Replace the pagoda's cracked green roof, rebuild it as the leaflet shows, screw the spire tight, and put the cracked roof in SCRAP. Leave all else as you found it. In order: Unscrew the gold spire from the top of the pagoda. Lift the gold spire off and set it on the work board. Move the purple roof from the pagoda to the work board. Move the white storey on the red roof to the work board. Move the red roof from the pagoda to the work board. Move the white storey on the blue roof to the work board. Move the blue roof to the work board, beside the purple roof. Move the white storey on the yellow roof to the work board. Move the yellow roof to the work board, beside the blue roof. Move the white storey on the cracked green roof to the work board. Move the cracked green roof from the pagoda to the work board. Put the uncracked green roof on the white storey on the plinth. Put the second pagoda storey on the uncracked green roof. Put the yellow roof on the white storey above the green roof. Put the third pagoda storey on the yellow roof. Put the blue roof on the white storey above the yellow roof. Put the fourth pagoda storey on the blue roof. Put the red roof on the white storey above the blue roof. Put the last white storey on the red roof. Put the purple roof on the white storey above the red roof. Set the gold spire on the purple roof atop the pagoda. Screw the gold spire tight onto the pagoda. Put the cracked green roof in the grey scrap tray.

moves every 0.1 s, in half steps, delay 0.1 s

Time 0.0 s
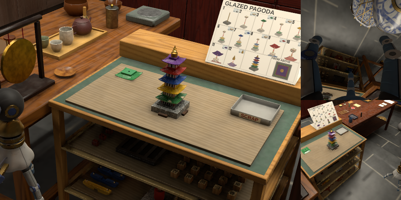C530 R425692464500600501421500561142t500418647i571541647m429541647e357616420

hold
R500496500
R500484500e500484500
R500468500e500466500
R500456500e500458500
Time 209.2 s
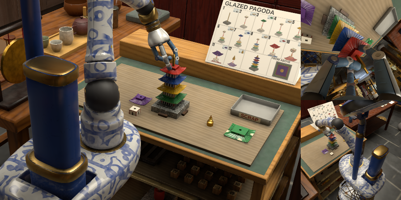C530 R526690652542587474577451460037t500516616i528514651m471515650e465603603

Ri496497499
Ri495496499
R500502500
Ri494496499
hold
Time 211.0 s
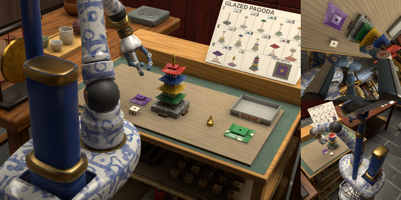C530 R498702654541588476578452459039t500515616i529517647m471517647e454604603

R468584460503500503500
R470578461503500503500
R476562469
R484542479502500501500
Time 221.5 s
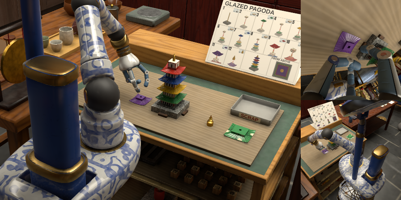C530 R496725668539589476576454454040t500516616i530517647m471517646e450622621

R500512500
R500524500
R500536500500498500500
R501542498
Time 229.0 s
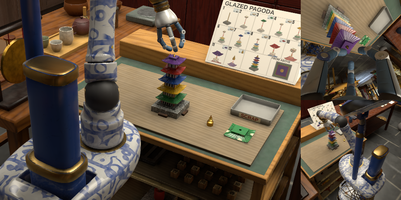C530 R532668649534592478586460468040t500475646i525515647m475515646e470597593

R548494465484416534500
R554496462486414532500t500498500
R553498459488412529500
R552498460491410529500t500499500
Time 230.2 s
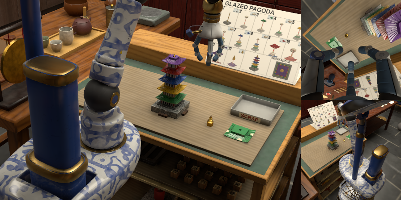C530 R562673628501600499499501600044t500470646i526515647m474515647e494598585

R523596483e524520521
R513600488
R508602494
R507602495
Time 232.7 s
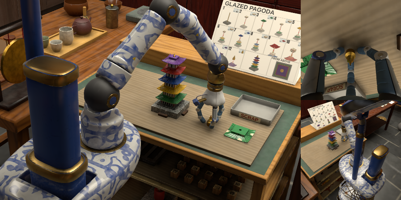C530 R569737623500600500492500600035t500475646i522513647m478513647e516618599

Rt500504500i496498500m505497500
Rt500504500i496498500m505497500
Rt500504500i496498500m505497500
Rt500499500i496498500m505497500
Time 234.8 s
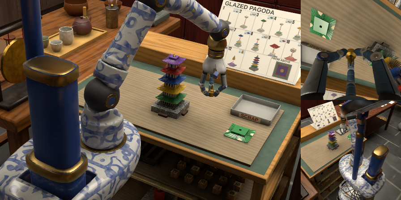C530 R566698625501600501410501543019t500482646i516509646m486508646e503601583

R491404508499416502500
R489410509499416502500
R483424514500416503500
R475440520500422503500
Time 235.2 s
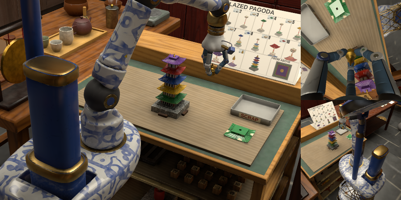C530 R564680626501600500401501488019t500482646i516509646m486508646e500598579

R455454535499452502500
R433464551500482500500
R421484559
R418504559i480490489m520491488
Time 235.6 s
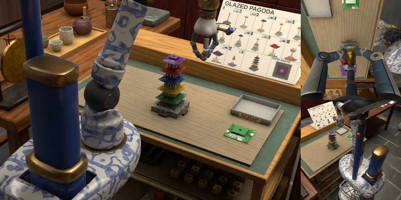C530 R554669633500600500413500451019t500482646i516509646m486508646e495596578

R421512559
R424512556
R438508545
R458506530
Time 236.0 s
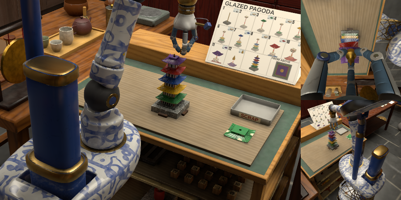C530 R534671647501600500413500452019t500482646i516509646m487508646e490595581

R479504516
hold
hold
hold
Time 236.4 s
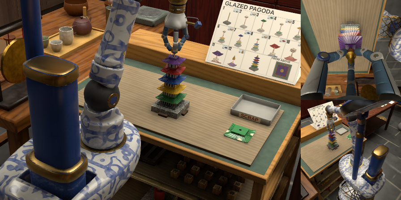C530 R530672650500600500412500452019t500482646i516509646m487508646e489595581

R502508501
R502516501i479491488
R502518501
R502516501
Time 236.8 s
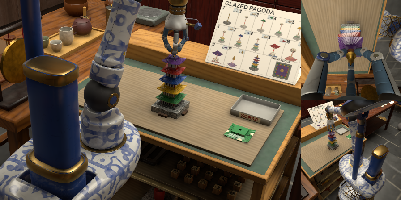C530 R531674650500600500412500452019t500482646i516509646m487509646e490595582

R500510500
hold
Rm521490487
hold
R501500498500506500500
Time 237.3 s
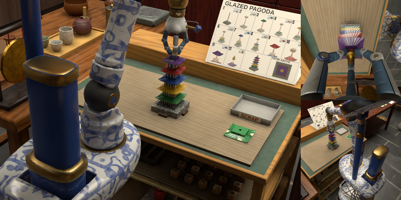C530 R531676651500600500412500452019t500482646i515510646m486509646e490596582

R501500498500528500500
R501500498500554500500
R501500498500584500500
R501500498498606499500
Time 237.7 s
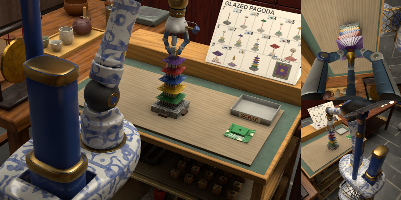C530 R531676651500600500404500471019t500482646i515510646m486509646e490596582

R501500498498616499500
R501502498500616500500
R500500497500616500500
R501500496500616500500i480491489m521491487
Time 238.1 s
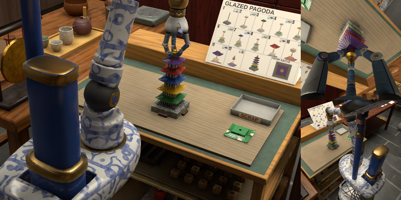C530 R531676651500600500415500552019t500482646i515510646m486509646e488596584

R500502497500616500500
R500500497500616500500
R500500497498616499500
R500500497498616499500
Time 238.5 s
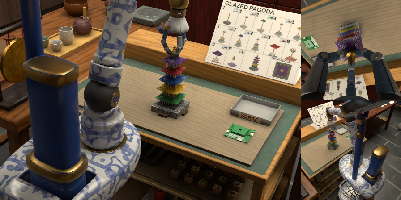C530 R531676650500600500498500600019t500483646i516510646m487510646e486596585

R498500499500616500500
R498500499500618500500
R498500499500618500500e485500511
R498500499500616500500
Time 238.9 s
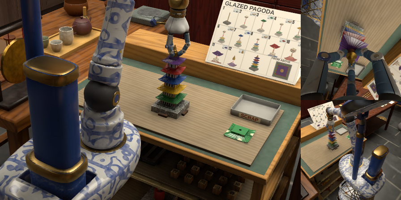C530 R531676650500600500577500564019t500483646i516510646m487510646e483596586

R498500499498616499500
R498500499498616499500
R498500499500616497500
R500500500501616498500
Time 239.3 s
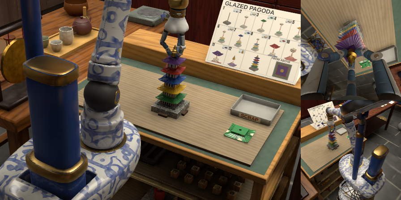C530 R531676650500600500600500492019t500483646i516510646m487510646e481596588

R500500500500616500500
R500500500500616500500t501514493i479492490
R500500500498616499500
R500500500498612499500
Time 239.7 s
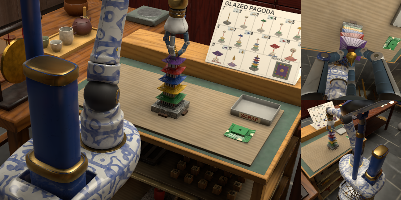C530 R530676650500600501547501412019t500483646i516510646m487510646e479596590

R501502498500594500500t501514493i478491488
R501500498500570500500
R501500498498540499500t501514493
Rt501514493
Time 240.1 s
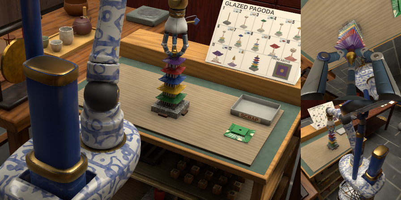C530 R530676650500600501490501401019t500483646i516510646m487510646e477597591

Rt501513493i479492489
Rt501513493m521490488
Rt501510495i483494492m516492491
Rt500504499i494498498m506497498
Rt500499500i501500500m500501500
Rt500499500i501501500m499501500
Rt500499500i502501500m499501500
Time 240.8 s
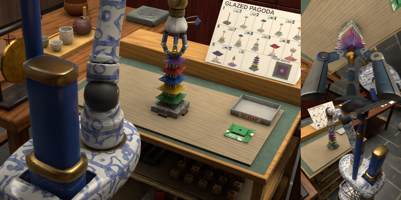C530 R531676650500600500484500401023t500480646i517511647m485510647e477597591

Rt500498500i502502500m499501500
Rt500495500i504503500m494503500
Rt500494500i504502500m493503500
R500500500
Rt500498500m497501500
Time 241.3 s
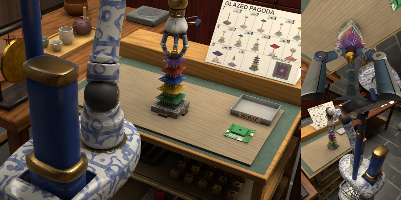C530 R531676650500600500484500401033t500475646i521513647m480513647e477597591

R500500500500496500500m499500500
R500500500500472500500
R500500500502444501500
R500500500502416501500
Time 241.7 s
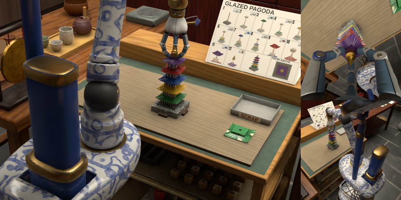C530 R531676650500600500499500400035t500474646i522513647m478513647e478596590

R500498500500396500500
R500498500500386500500
R500500500499384502500
R501500498499384502500
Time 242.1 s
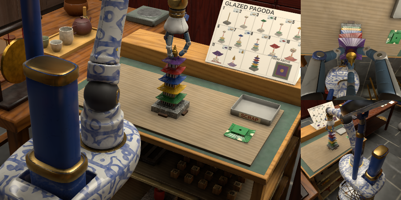C530 R530676650500600500571500429035t500474646i522513647m478513647e480596589

R500500500502384501500
R500498500502384501500
R501498498500384500500
R500500500499384502500
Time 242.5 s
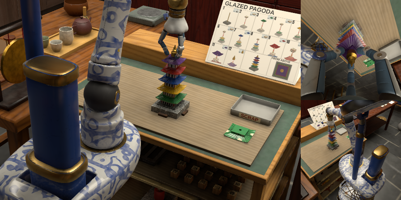C530 R531676650500600500600500510035t500474646i522513647m478513647e482595587

R500500500499384502500
R502500501500384500500
R500500500502384501500
R500500500499384502500
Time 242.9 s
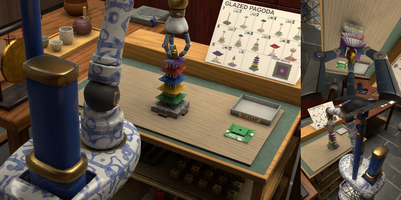C530 R531676650501600500564500577035t500474646i522513647m478513647e484595586

R500498500499382502500
R500498500500384500500
R501500498500384500500
R501500498499384502500
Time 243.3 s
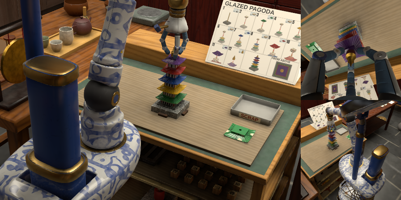C530 R531676650500600500481500598035t500474646i522513647m478513647e486595584

R502500501499384502500
R500500500502384501500
R500498500502384501500
R500498500500384500500
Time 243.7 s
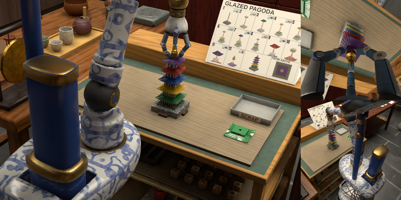C530 R531676650500600500407500537035t500474646i522513647m478513647e488595583

R500500500500388500500
R500500500500406500500
R500500500500430500500
R500500500500462500500
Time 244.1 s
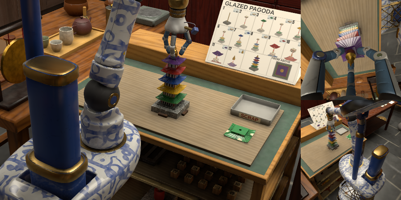C530 R531676650500600500405500468035t500474646i522513647m478513647e490596582

R500500500500488500500
hold
hold
Rt500504500i496497500m504497500
hold
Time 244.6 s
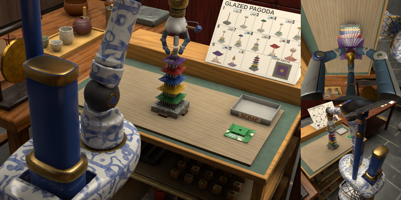C530 R531676650500600500412500452035t500474646i522513647m478513647e490596582

Rt500504500i496497500m505497500
Rt500504500i495497500m505497500
Rt500504500i495498500m505497500
Rt500504500i495498500m505497500
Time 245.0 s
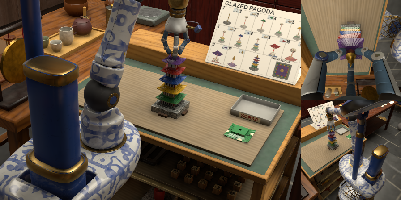C530 R531676650500600500412500452024t500479646i517510647m483510647e490596582

Rt500501500i498499499m502499499
Rt500506497i491495495m510494495
Rt500512494i484490490m517490490
Rt500516492i479488487m521488486
R501498498500514500500i480489488
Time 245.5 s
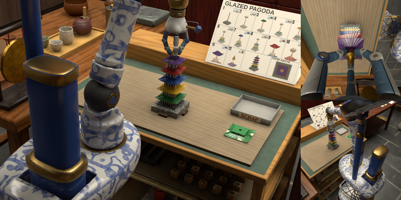C530 R531676650500600500412500452020t500481646i515508646m485509647e490596582

R501498498500540500500m520489487
R500498500500570500500t500514493
R500498500500596500500
R501498498500612500500
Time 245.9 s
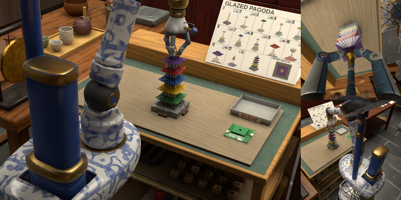C530 R531676650500600500400500500019t500482646i516507646m486510646e489596583

R501498498498616499500
R501498498498616499500i479492488m519486488
R501498498501616498500
R501498498501616498500
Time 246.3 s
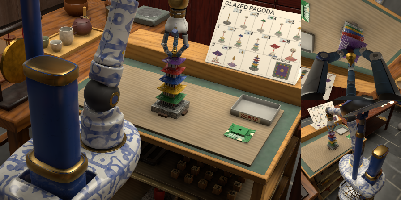C530 R531676650500600500428500570019t500482646i516507646m486510646e488596584

R501498498500616500500e487500510
R501498498500616500500
R501498498498616499500
R501498498500618500500
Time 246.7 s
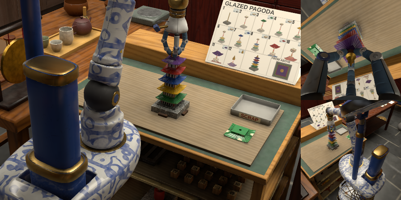C530 R531676650500600500509500600019t500482646i515507646m485510646e485595585

R501498498500618500500i478493488
R501498498498616499500
R501498498498616499500
R500498497501616498500m518486487
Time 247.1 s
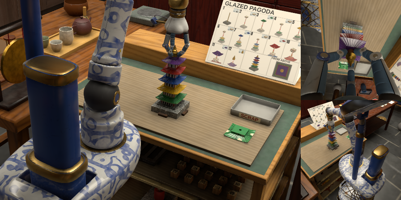C530 R531676650500600500589500546019t500482646i515507646m485509646e483596587

R500498497501616498500
R500498497500616500500
R500498497498616499500
R500498497498618499500
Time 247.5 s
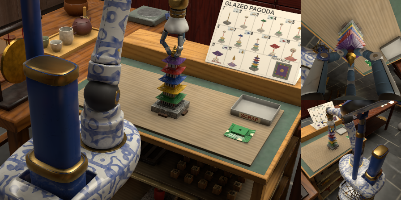C530 R531676650500600500592500460019t500482646i515507646m485509646e481596588

R500498497500616500500
R500498497500616500500
R500498497498616499500
R498498499498604499500i478494488m519486488
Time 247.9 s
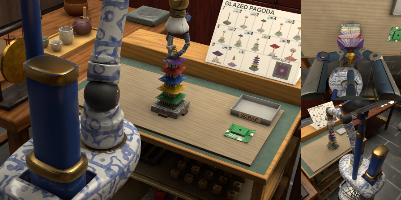C530 R531676650500600500527500404019t500482646i515507646m485509646e479596590

R498498499500584500500
R498498499500554500500
R498498499500524500500
hold
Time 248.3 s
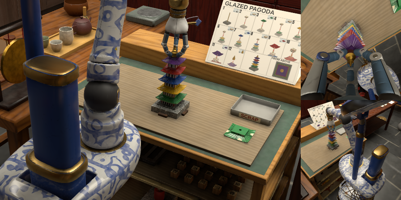C530 R531676650500600500485500401019t500482646i514508646m484508647e478597591

hold
Rt500511495i484494492m516490491
Rt500504499i495498498m506497498
Rt500499500i501500500m499500500
Rt500499500i501501500m499501500
Rt500498499i501501499m498501499
Rt500498499i501501499
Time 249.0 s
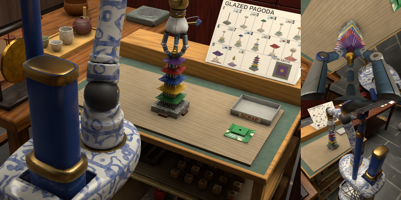C530 R531676650500600500484500401024t500479646i516509646m482509647e478597591

Rt500495500i505504500m495503500
Rt500495500i506504500
Rt500497501
Rm499502500
R500500500500496500500
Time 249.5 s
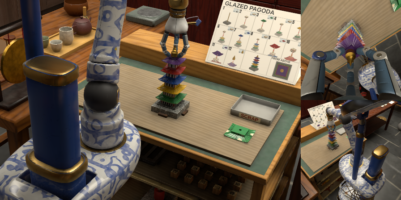C530 R531676650500600500484500401035t500474646i522513646m478512647e478597591

R500500500500472500500
R500500500500444500500
R500498500500416500500
R500498500500396500500
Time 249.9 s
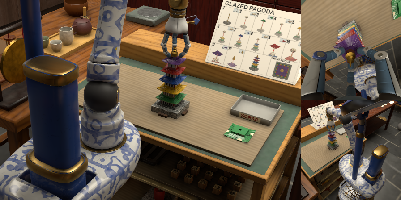C530 R531676650500600500506500400035t500474647i522513646m478513647e478596590

R500500500500386500500
R500500500500384500500
R501500498500384503500
R500498500500384503500
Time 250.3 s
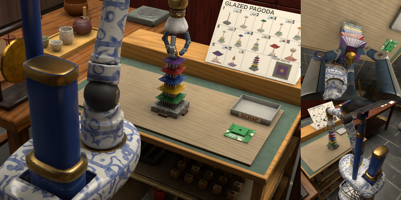C530 R531676650501600500578499437035t500474647i523513646m478513647e481596588

R500498500500384500500
R500500500500384500500
R500500500500384503500
R502500501499384502500
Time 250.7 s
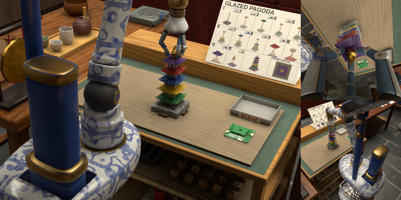C530 R531676650500600500595500532035t500474647i523513646m478513647e483596586

R500500500500384500500
R500500500502384501500
R501498498502384501500
R500498500500384500500
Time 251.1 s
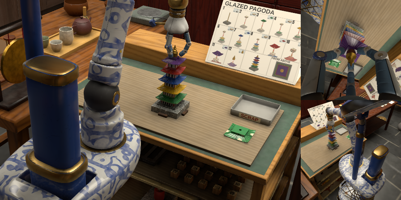C530 R531676650500600500535500593035t500474647i523513646m478513647e485595585

R500500500499384502500
R500500500499384502500
R500500500500384500500
R500500500500382500500
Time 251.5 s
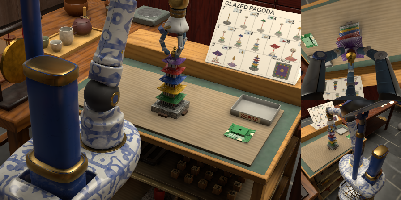C530 R531676650500600500460500592035t500474647i523513646m478513647e487595584

R500500500500382500500
R500500500500384500500
R500498500500384500500e501500498
R500498500499388502500
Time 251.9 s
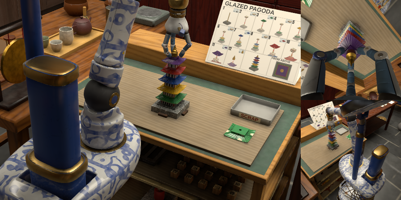C530 R531676650500600500401500515035t500474647i523513646m478513647e489595583

R500500500499406502500
R501500498500430500500
R498500499502462501500
hold
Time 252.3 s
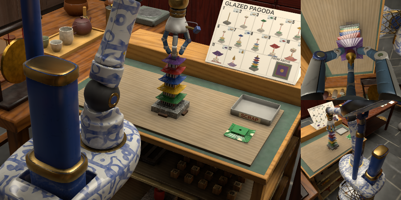C530 R531676650500600500411500454035t500474647i523513646m478513647e490596582

hold
hold
Rt500505500i497498501m505497500
hold
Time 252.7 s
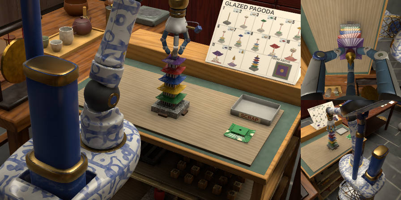C530 R531676650500600500412500452035t500474647i523513646m478513647e490596582

Rt500505500i497498500
Rt500505500i495497500m505497500
Rt500505500i495497500m505497500
Rt500501500m505497500
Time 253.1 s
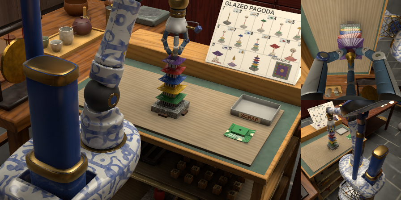C530 R531676650500600500412500452023t500481647i517510647m484510647e490596582

Rt500499499i495497499m500500499
Rt500505498i496497498m506497497
Rt500512495i489494494m513492493
Rt500517493i483490490m520488489
R500498500498514499500t500513494i486492492m517490491
R500498500498540499500
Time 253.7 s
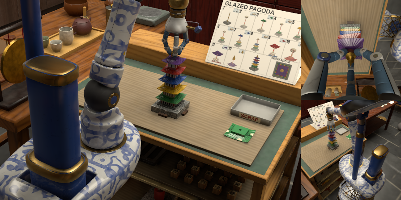C530 R531676650500600500410500456019t500482646i515508646m485509647e490596582

R500498500500570500500t500512495
R500498500501596498500i485494493m515489492
R500498500501610498500t500514494i483493491m517488490
R501500498500616500500t500515492i481492489m519486488
